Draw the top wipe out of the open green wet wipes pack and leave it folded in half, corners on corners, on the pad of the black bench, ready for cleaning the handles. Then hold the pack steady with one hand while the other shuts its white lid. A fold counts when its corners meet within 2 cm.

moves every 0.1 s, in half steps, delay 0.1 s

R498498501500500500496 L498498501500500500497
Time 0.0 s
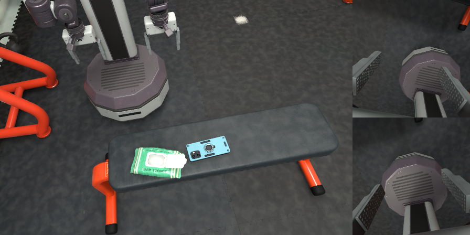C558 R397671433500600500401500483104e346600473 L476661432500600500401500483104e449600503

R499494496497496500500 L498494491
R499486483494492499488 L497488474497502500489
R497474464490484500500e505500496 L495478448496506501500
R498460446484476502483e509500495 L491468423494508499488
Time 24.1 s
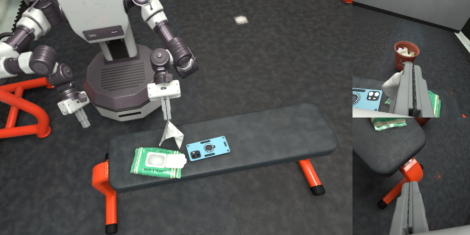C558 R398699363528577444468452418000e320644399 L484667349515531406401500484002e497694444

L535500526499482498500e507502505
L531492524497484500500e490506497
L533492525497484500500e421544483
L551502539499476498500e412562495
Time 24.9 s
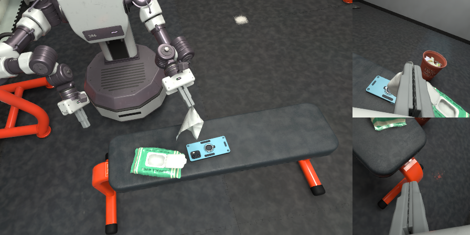C558 R398699363528578444468452418000e320644399 L506669364546528416412500452002e490705449

L585498563496462498500e559482540
L584498562498462497500
L585498563498462497500
L582498563498462497500
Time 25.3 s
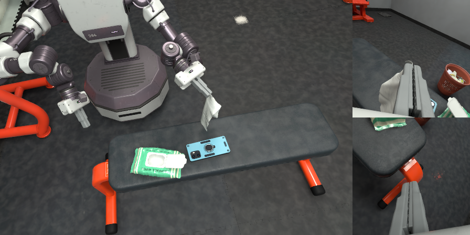C558 R398699363528577443468452418000e320644399 L523668376567525430428500431002e503702459

L582500563498460497500
L582502563498460497500e533480523
L582506563498462497500e533480525
L580512564499462498500e545472538
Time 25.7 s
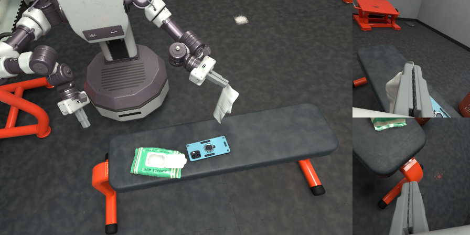C558 R398699363528577444468452418000e320644399 L541669389584522450449500414002e511698465

L580516564500462497500e549466543
L580522564499462496500
L576526562499462496500e537466534
L569530555500460497500e549442540
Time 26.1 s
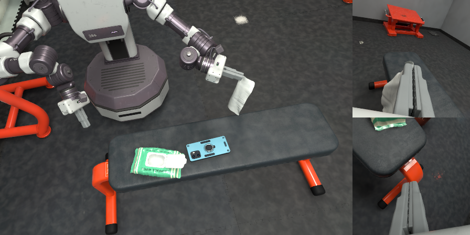C558 R398699363528577444468452418000e320644399 L558672402595520474473500404002e520692473

L557534547500462497500e556420540
L551554539499468496500e542434528
L542576528499476496500
L525578513499484496500
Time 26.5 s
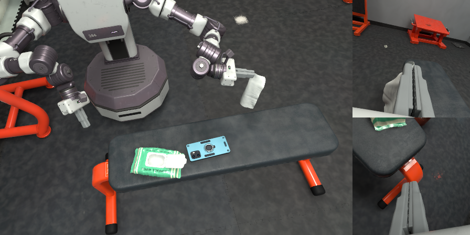C558 R398699363528577443468452418000e320644399 L571681412599516500500500400002e530679481

L510562503499488496500
L502536499
L499512498500498500500
hold
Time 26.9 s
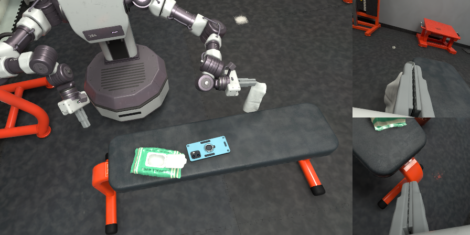C558 R398699363528578444468452418000e320644399 L575694413599513509509499400002e529679478

hold
hold
hold
hold
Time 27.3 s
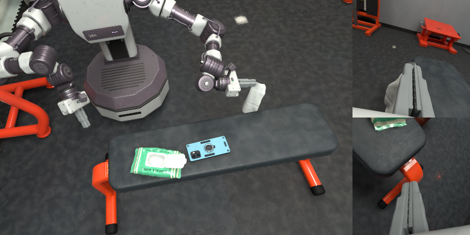C558 R398699363528577444468452418000e320644399 L575694413599514509509499400002e529679478

L497498500
hold
hold
hold
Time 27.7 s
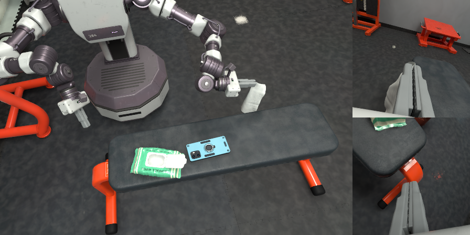C558 R398699363528577444468452418000e320644399 L574694413599514509509500400002e529679478

hold
hold
hold
hold
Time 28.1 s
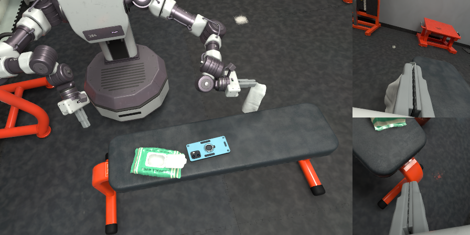C558 R398699363528577444468452418000e320644399 L574694413599514509509500400002e529679478

hold
hold
hold
hold
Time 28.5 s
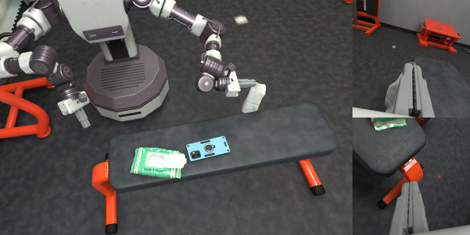C558 R398699363528577444468452418000e320644399 L574694413599514509509500400002e529679478

hold
hold
hold
L502498476506502501500
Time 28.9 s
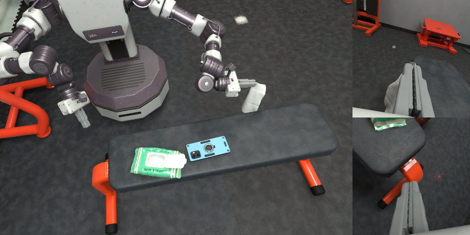C558 R398699363528577444468452418000e320644399 L574694413599514509509500400002e529679478

L505498451511504504500
L506496429516504505500
L507498421516506505500
L504498418516508505500
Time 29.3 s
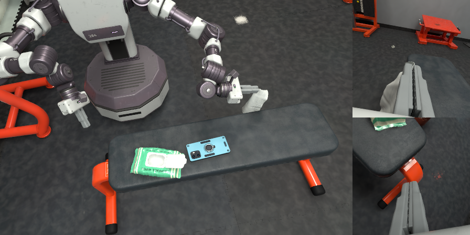C558 R398699363528578443468452418000e320644399 L576694402598515509507508401002e527677469

L501498420519512505500
L499500427523518507500
L495502432523524507500
L494504437525528509500
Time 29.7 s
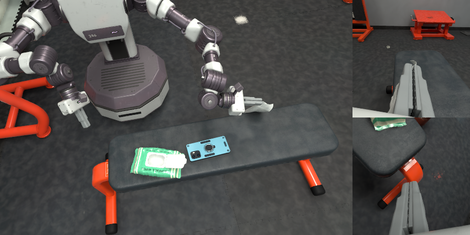C558 R398699363528578444468452418000e320644399 L577695387598518502498523403002e522670455

L490506439525528509500
L487508441526528507500e489464470
L483510445526528507500e486466473
L480512452526528507500
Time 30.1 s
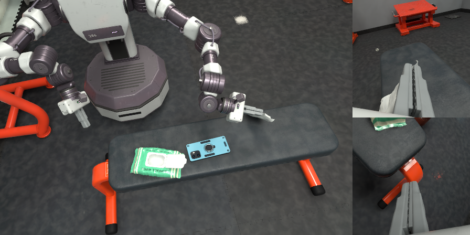C558 R398699363528577443468452418000e320644399 L575697374596524487478539411002e521663449

L482514461526526507500
L481514466528526506500
L480514468528526506500
L478516469528526506500
